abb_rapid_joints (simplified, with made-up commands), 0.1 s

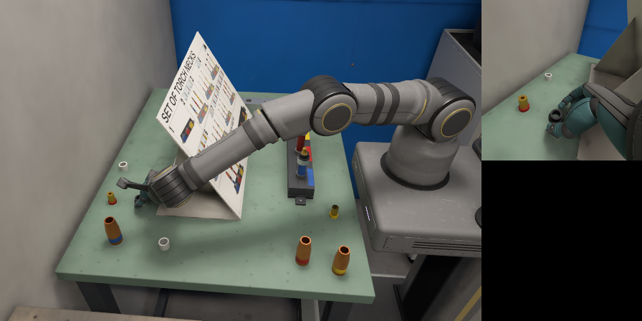R joints -20 71 1 48 -58 60 154, 689 85 15, 58 -1 -82, -1 -100 0, 21, tips 13 16 104, 13 62 105, 5 37 63. Torso joints 568. Base. Camera 410 664 627, 6 -76 -64, -100 -7 0
MoveAbsJ [-20.0,71.1,1.0,48.0,-58.4,60.0,153.8], v10, fine, tool0;
g_MoveTo 20.9;
Set_thumb [12.8,16.1,104.2];
Set_index [13.0,62.4,105.2];
Set_middle [5.1,36.7,62.7];
Set_torso [568.1];
Set_base [0.0,0.0,0.0];

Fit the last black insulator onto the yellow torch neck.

MoveAbsJ [-20.0,71.2,1.1,47.8,-58.4,60.0,153.7], v10, fine, tool0;
g_MoveTo 18.5;
Set_thumb [12.8,19.1,104.2];
Set_index [13.0,60.4,105.2];
Set_middle [5.1,36.7,63.0];
Set_base [0.2,0.0,0.0];
